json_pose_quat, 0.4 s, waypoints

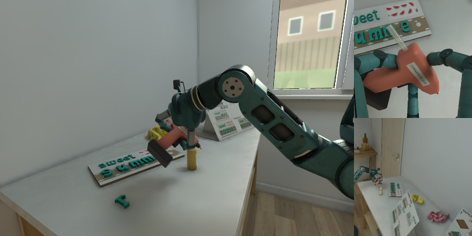R 513 124 144, 63 -30 -72, -67 -68 -30, 48, tips 0 -31 138, 28 16 142, -30 17 144. Base. Camera 153 463 287, 72 -67 -19, -68 -73 -3
{"arm": {"position": [0.513, 0.124, 0.144], "rotation": [0.002, 0.837, -0.397, 0.376], "gripper": 0.048, "thumb": [0.000, -0.031, 0.138], "index": [0.028, 0.016, 0.142], "middle": [-0.030, 0.017, 0.144]}, "base": [0.000, 0.000, 0.000]}

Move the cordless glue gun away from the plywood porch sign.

{"arm": {"position": [0.467, 0.120, 0.139], "rotation": [0.264, 0.792, -0.362, 0.416], "gripper": 0.033, "thumb": [0.000, -0.026, 0.136], "index": [0.026, 0.011, 0.141], "middle": [-0.027, 0.010, 0.141]}}
